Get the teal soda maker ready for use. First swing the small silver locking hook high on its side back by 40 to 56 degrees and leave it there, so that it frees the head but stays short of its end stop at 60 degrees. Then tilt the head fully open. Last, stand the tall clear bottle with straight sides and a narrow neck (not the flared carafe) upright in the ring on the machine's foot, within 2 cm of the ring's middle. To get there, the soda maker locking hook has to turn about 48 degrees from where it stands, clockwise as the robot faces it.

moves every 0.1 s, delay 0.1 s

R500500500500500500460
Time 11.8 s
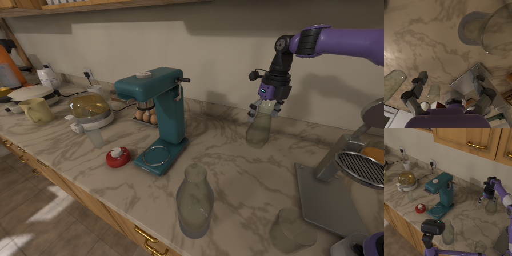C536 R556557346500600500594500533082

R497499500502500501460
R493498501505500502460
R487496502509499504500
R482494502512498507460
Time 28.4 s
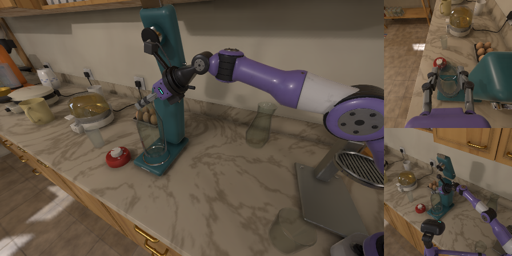C536 R465541344423556532538500592039

hold
hold
hold
R500508499
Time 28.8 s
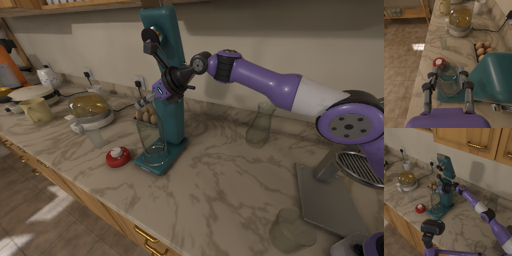C536 R465541345424556532539500592039

R500515500
R500514500
R501510500
R500505499
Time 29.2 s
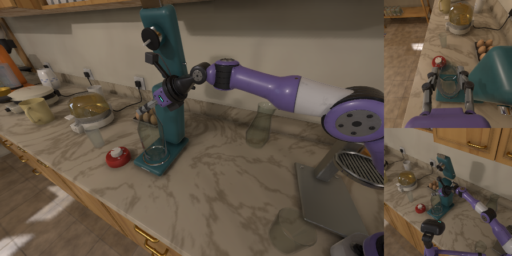C536 R465547344423556532538500592039

hold
R500502500
hold
R500500500500500500500
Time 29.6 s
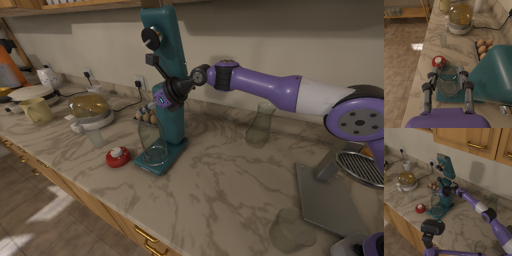C536 R465547344423555532539500592039

hold
hold
hold
R500500500500500500529
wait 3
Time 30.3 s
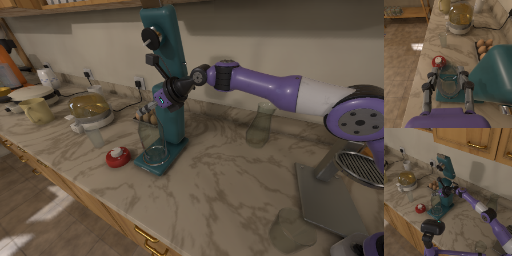C536 R465547344423555532539500592044

hold
hold
hold
R506499497
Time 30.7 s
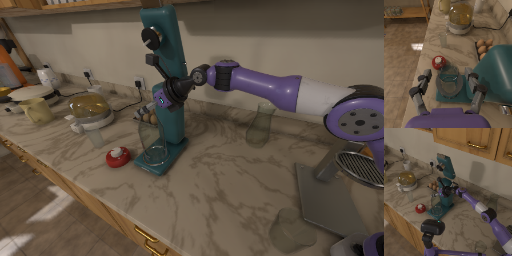C536 R465547344423555532539500592068

R514497494
R522492490
R527486486499500499500
R527478481
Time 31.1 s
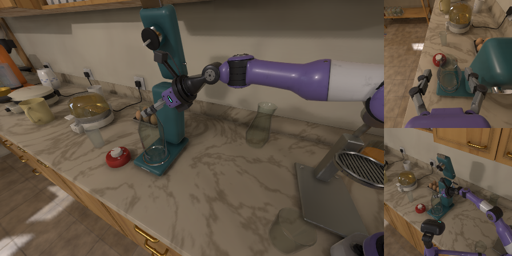C536 R472544341423555532539500592068

R524471476
R522469475
R520470476
R515476480
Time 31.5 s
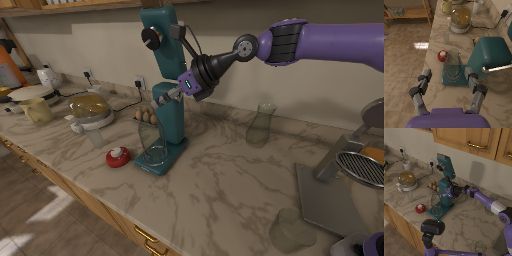C536 R483532331423556532539500592068

R511483486
R506490493
hold
hold
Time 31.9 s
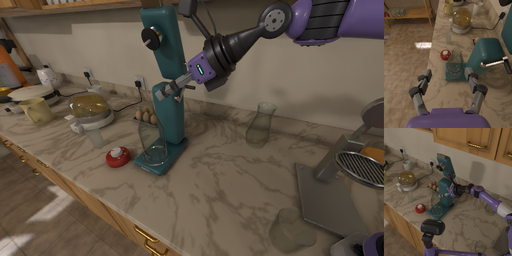C536 R487525326424556532539500592068

hold
hold
hold
hold
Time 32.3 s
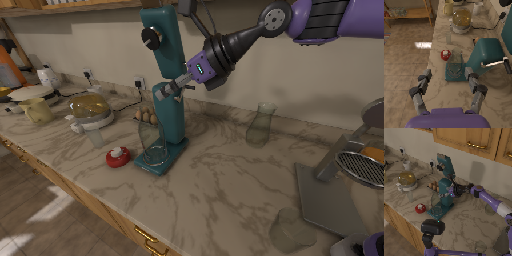C536 R487525326424556532539500592068

hold
hold
hold
hold
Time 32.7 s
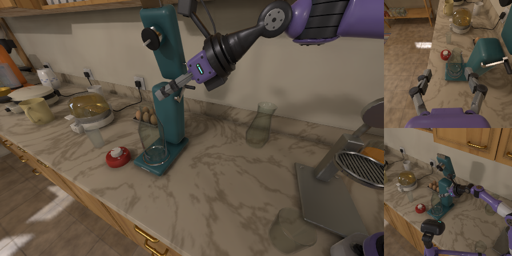C536 R487525326424556532539500592068

done
